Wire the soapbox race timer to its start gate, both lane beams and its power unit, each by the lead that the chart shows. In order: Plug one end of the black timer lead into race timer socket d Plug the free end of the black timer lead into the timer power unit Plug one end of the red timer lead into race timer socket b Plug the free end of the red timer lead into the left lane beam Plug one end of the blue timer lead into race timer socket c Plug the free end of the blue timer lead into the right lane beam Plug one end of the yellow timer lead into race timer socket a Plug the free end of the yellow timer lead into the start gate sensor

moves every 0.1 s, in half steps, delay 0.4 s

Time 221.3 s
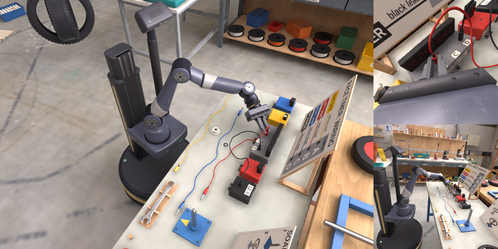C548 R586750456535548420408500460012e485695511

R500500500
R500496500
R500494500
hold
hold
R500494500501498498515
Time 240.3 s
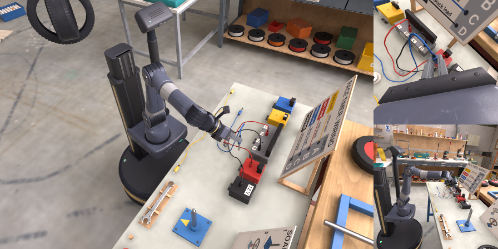C548 R549722426579562499533456416012e454687496

R583532548536524491500
R559558531533520494500
R530576513526516498500
R512568504516510499500
R502548501507506500500
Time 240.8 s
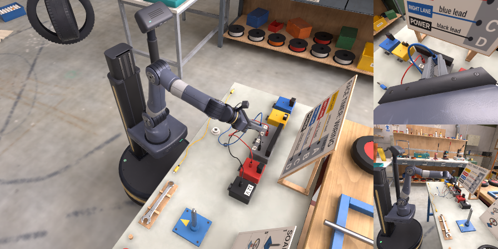C548 R573723442586551499509484402012e459687499

R497526500
R499514502
R498506499
R498504499
hold
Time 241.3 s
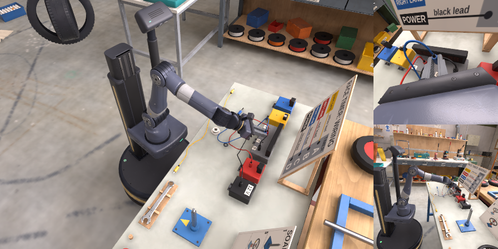C548 R579739445587550498498500400012e464689497

hold
hold
R499508502
R499516502
R500520500
R500516500
